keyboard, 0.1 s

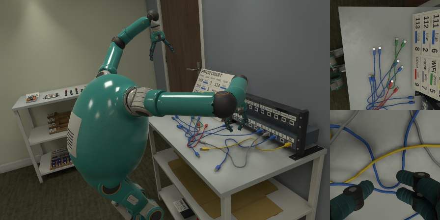R 290 515 1030, -7 100 7, -100 -7 -2, 26, tips 0 -22 145, 12 21 147, -12 21 147. L -39 179 1493, 11 98 14, 94 -15 30, 126, tips 0 75 145, 12 -74 147, -12 -74 147. Base. Camera 1413, -4 35 94, 99 11 0

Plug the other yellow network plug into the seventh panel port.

R> a19 f1 s3 q8 x1
